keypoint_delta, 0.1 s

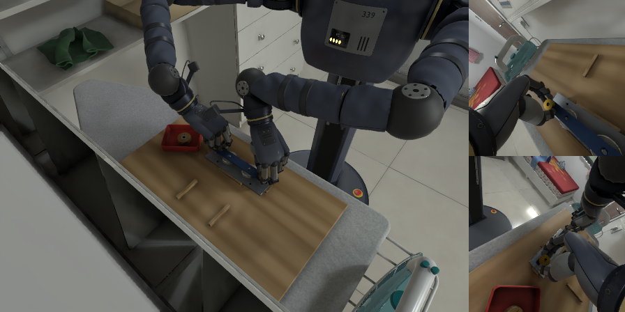R -81 602 535, -1 100 1, 92 1 -39, 18, tips 15 30 124, 24 63 125, 7 65 125, -10 40 63, -21 39 57. L 41 602 426, 0 100 0, -35 0 94, 20, tips 16 -29 124, 24 -64 125, 6 -65 126, -10 -41 66, -22 -39 59. Base. Camera 1536, -4 78 63, 100 5 0

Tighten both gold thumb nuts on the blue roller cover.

R500499500519500503482500499t501512497i499495498m499493497r500500497l501500498 L501500501515500485485500513t500487496i498507498m500509497r500500498l501500498 B500500500
